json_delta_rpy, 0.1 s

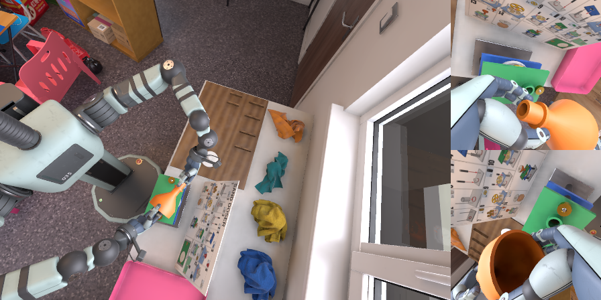R 468 86 1073, 4 100 0, -2 0 -100, 81, tips 13 -12 102, 18 90 104, 3 84 105, -11 81 102. L 469 184 1074, 1 -100 -1, 0 -1 100, 38, tips 13 -13 104, 19 -65 105, 5 -64 104, -9 -34 50. Base. Camera 625 131 1829, -14 33 -93, 79 60 10

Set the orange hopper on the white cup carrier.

{"right": {"grip": 0.90, "ring": {"ring_x": 0.0, "ring_y": -1.5, "ring_z": 0.0}}, "left": {"grip": 0.63, "index": {"index_x": -0.1, "index_y": 1.8, "index_z": 0.2}, "middle": {"middle_x": 0.1, "middle_y": 1.6, "middle_z": 0.1}, "ring": {"ring_x": -0.1, "ring_y": -0.1, "ring_z": 1.4}}}
